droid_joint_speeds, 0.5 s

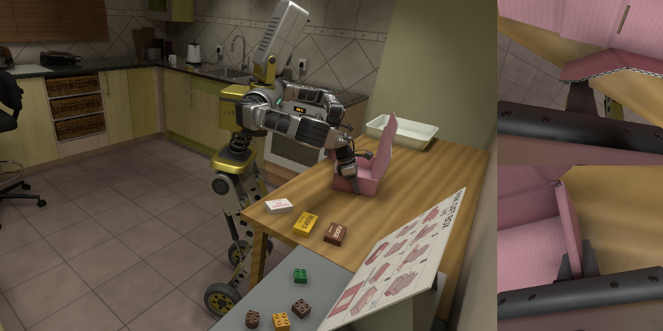R joints 97 37 -114 113 56 -65 89, 488 -134 22, 49 -1 -87, -2 -100 0, 9. L joints 77 45 -84 125 81 -93 78, 344 142 40, 0 0 -100, -1 -100 0, 0. Torso joints 392. Base. Camera 352 -1273 611, -24 87 -44, 95 29 7

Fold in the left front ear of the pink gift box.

[0.00, 0.00, 0.00, 0.00, 0.00, 0.00, 0.00, 1.00, 0.00, 0.06, 0.02, -0.09, 0.01, 0.01, -0.15, 1.00, 0.000, 0.000, 0.000, 0.000]
